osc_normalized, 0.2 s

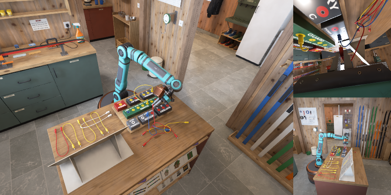R 655 212 146, 21 -79 -57, 97 25 1, 11. Base. Camera 1442 -65 979, -71 20 -67, 23 97 4

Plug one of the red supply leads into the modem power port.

[-0.019, 0.000, -0.110, -0.050, 0.000, -0.095, 1.00, 0.000, 0.000, 0.000]
